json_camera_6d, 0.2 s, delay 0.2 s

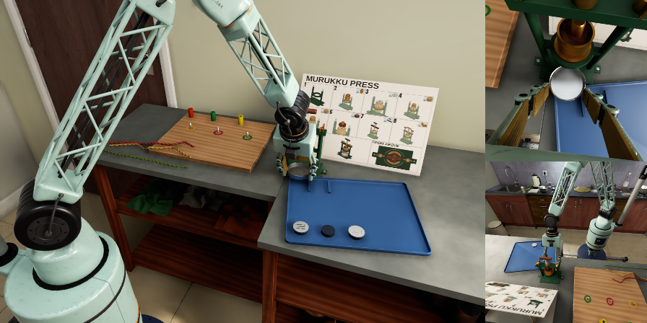R 198 36 1265, 17 54 82, 93 17 -31, 83. Base. Camera 806, -3 -82 -57
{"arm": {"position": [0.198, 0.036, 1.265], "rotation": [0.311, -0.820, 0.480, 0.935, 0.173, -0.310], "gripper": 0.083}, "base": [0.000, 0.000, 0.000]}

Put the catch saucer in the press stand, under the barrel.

{"arm": {"position": [0.211, 0.017, 1.303], "rotation": [0.303, -0.828, 0.472, 0.938, 0.171, -0.302], "gripper": 0.077}, "base": [0.000, 0.000, 0.000]}
